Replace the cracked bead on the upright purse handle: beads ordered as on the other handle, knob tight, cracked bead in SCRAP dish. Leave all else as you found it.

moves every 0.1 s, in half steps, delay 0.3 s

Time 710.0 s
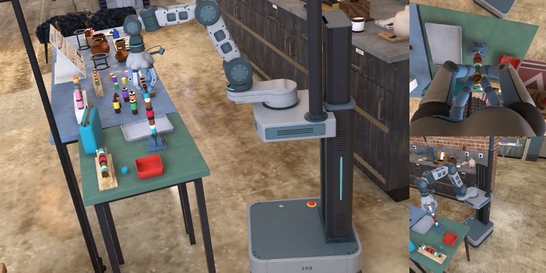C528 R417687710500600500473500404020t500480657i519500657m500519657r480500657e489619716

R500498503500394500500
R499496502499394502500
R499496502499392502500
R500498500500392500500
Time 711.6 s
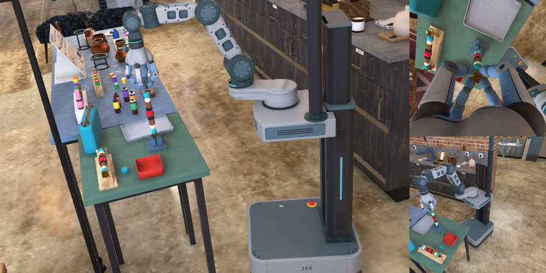C528 R416681711500600500599500486021t500479657i520500657m500519657r480500658e487620723

R446518572500606500500t500507497i487501494m501488494r514501493
R452528567502604501500i487501494r514501493e454530517
R457540558502604501500i487501494r513501494e462526513
R463548553502604501500i487501494r513501494e466526511
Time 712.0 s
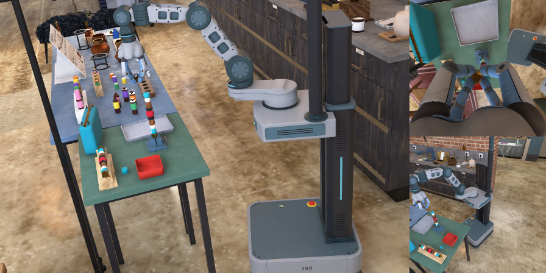C528 R407680723501600500574499433020t500479657i520500657m500519657r480500658e479624724

R465560544502604501500i487501494m501488494r513501494e469526514
R470574540502606501500i487501494r513501494e473526514
R473580537499608502500i487501494r513501494e476526514
R475584531499608502500i487501494r513501494e476530514
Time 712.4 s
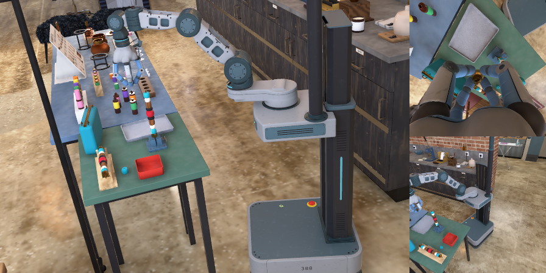C528 R398689735500600500507500400020t500480657i519500657m500519657r480500657e470631726

R476586530502608501500i487501494r513501494e474534513
R477588533502608501500i487501494r513501494e471540510
R475586531502608501500i487501494r513501494e470544509
R476586530499608502500i487502494r513502494e470550512
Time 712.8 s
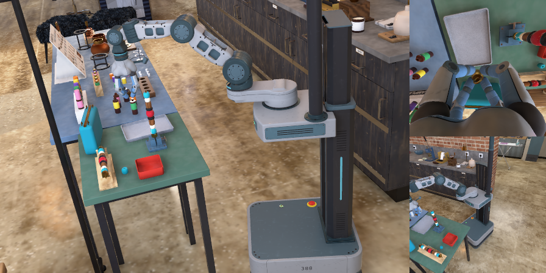C528 R392706743500600500434500425020t500480657i519500657m500519657r480500657e464637730

R476586530499608502500i487502494r513502494e472556513
R479584529502604501500i487502494r513502494e474560513
R483578522502584501500i487502494r513502494e477556510
R489570514502548501500i487502494r513502494
